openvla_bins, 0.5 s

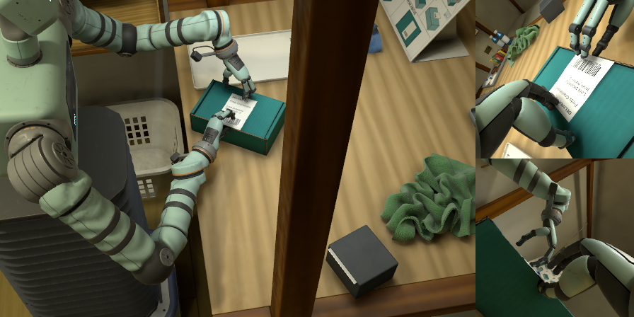R -27 -95 1586, 48 -22 85, 21 -91 -36, 24, tips 12 20 105, 18 57 106, 3 57 105. L -5 -189 1655, -9 55 83, -82 -51 25, 49, tips 13 -9 104, 17 -70 105, 3 -70 105. Base. Camera 2082, -1 -61 -79

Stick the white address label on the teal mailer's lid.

130 120 126 128 128 128 69 128 128 128 128 128 128 128 128 128 128 128 128 128 128 128 160 128 128 128 128 128 128 128 128 128 128 128 128
